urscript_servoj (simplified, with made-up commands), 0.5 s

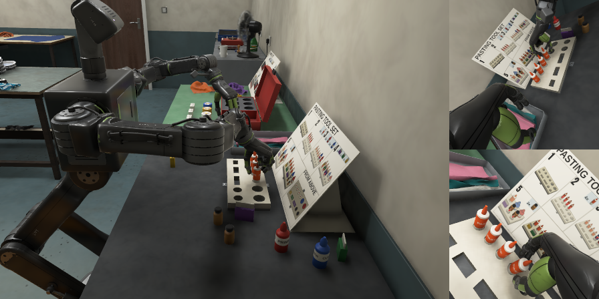R joints 94 19 -102 97 57 -63 72, 519 23 78, -2 0 -100, 95 31 -2, 38, tips 15 20 124, 24 73 125, 7 73 125, -10 40 66, -22 40 59. L joints 58 83 -45 119 96 -66 -4, 411 310 174, 1 0 -100, -78 63 -1, 43, tips 15 -17 124, 23 -76 126, 7 -76 126, -10 -40 66, -21 -39 60. Torso joints 358. Base. Camera 377 -928 620, 3 90 -44, 100 -2 2
right: servoj([1.6319, 0.3296, -1.7766, 1.6997, 0.9988, -1.1047, 1.2542])
right: rq_move(155)
right: set_thumb([0.015, 0.020, 0.124])
right: set_index([0.024, 0.073, 0.125])
right: set_middle([0.007, 0.073, 0.125])
right: set_ring([-0.010, 0.040, 0.066])
right: set_little([-0.022, 0.040, 0.059])
left: servoj([1.0100, 1.4523, -0.7776, 2.0823, 1.6688, -1.1522, -0.0762])
left: rq_move(140)
left: set_thumb([0.015, -0.017, 0.124])
left: set_index([0.023, -0.076, 0.126])
left: set_middle([0.007, -0.076, 0.126])
left: set_ring([-0.010, -0.040, 0.066])
left: set_little([-0.021, -0.039, 0.060])
set_torso([0.358])
set_base([0.000, 0.000, 0.0000])

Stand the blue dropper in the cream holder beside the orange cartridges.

right: servoj([1.7079, 0.3620, -1.7124, 1.7217, 1.1020, -1.1671, 1.1969])
right: rq_move(133)
right: set_thumb([0.015, 0.016, 0.124])
right: set_index([0.024, 0.077, 0.125])
right: set_middle([0.007, 0.077, 0.125])
right: set_ring([-0.010, 0.040, 0.065])
right: set_little([-0.022, 0.039, 0.060])
left: servoj([1.0102, 1.4525, -0.7775, 2.0831, 1.6686, -1.1523, -0.0755])
left: rq_move(139)
set_base([0.000, 0.000, 0.0003])
